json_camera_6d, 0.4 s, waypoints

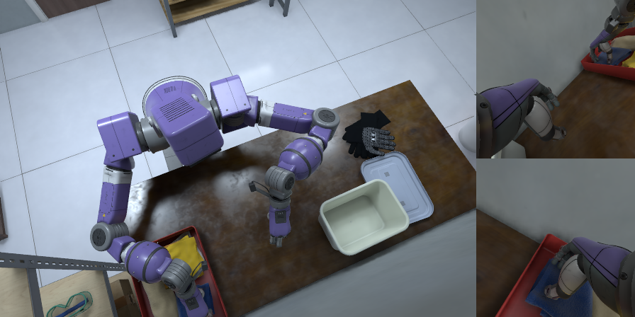R -115 497 1063, 9 35 93, 34 87 -36, 46, tips 15 17 125, 24 77 126, 6 77 126, -10 40 66. L 118 243 1037, 1 45 89, -8 -89 45, 44, tips 15 -17 124, 24 -76 125, 7 -76 125, -10 -40 66. Base. Camera 1200, 0 -35 -94
{"right": {"position": [-0.115, 0.497, 1.063], "rotation": [0.935, -0.352, 0.040, 0.342, 0.870, -0.356], "gripper": 0.046, "thumb": [0.015, 0.017, 0.125], "index": [0.024, 0.077, 0.126], "middle": [0.006, 0.077, 0.126], "ring": [-0.010, 0.040, 0.066]}, "left": {"position": [0.118, 0.243, 1.037], "rotation": [-0.997, 0.076, -0.027, -0.080, -0.890, 0.448], "gripper": 0.044, "thumb": [0.015, -0.017, 0.124], "index": [0.024, -0.076, 0.125], "middle": [0.007, -0.076, 0.125], "ring": [-0.010, -0.040, 0.066]}, "base": [0.000, 0.000, 0.000]}

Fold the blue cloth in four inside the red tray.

{"right": {"position": [-0.104, 0.492, 1.059], "rotation": [0.935, -0.353, 0.040, 0.343, 0.869, -0.356], "gripper": 0.046, "thumb": [0.014, 0.016, 0.124], "index": [0.024, 0.078, 0.126], "middle": [0.006, 0.078, 0.125], "ring": [-0.010, 0.040, 0.066]}, "left": {"position": [0.118, 0.244, 1.037], "rotation": [-0.997, 0.076, -0.027, -0.080, -0.890, 0.448], "gripper": 0.044, "thumb": [0.015, -0.018, 0.124], "index": [0.024, -0.076, 0.125], "middle": [0.007, -0.076, 0.125], "ring": [-0.010, -0.040, 0.066]}, "base": [0.000, 0.000, 0.000]}
